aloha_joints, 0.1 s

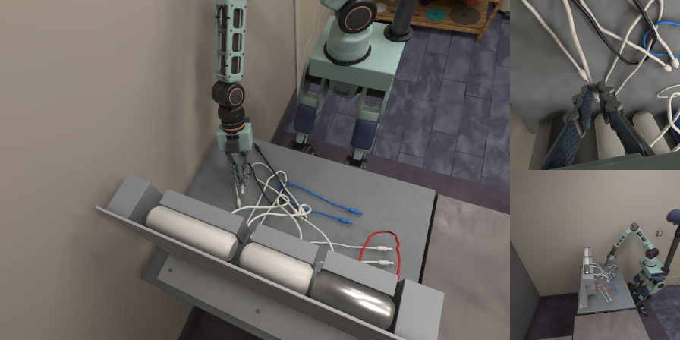R joints 60 43 39 114 -14 13 -43, 535 -170 104, 42 17 -89, -38 93 -1, 13. Torso joints 356. Base. Camera 858 149 948, -38 -30 -87, -40 90 -14
[1.056, 0.757, 0.674, 1.994, -0.251, 0.232, -0.748, 0.09, 0.356, 0.000, 0.000, 0.000]

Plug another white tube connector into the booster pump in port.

[1.195, 0.659, 0.804, 2.001, -0.221, 0.357, -0.745, 0.00, 0.356, 0.000, 0.000, 0.000]
